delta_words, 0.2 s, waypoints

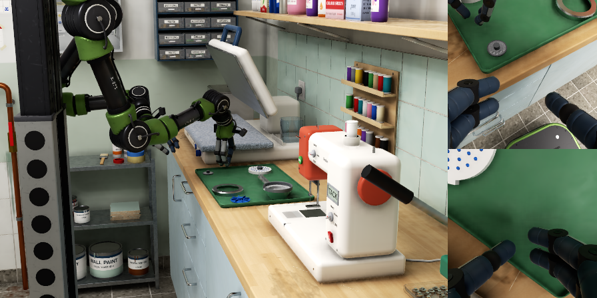R 4 576 2204, 0 100 0, -48 0 -88, 12, tips 0 -15 145, 12 14 147, -12 14 147. L -195 523 2181, 65 71 -28, -40 0 -92, 44, tips 0 31 146, 12 -30 147, -12 -30 147. Base. Camera 621, 0 23 97, 100 1 0

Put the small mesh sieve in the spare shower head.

R right 0 open 1t500501500i500500500m500500500 L open 1t500500500i500500500m500500500
